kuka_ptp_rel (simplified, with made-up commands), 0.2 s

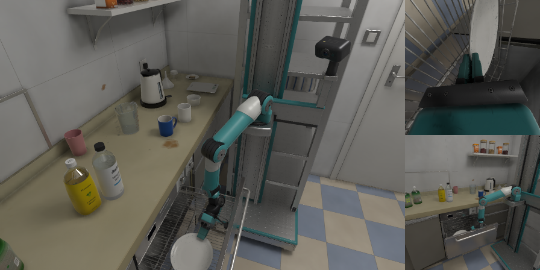R joints 27 105 81 -28 -59 -124, 701 -250 523, 83 -16 -53, 53 -9 85, 4. Torso joints 653. Camera 1341 -26 1590, -78 -26 -57, -32 95 0

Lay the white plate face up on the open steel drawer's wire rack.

PTP_REL {A1 -0.04, A2 0.06, A3 -0.12, A4 0.11, A5 0.04, A6 0.13}
GRIP(0.4)
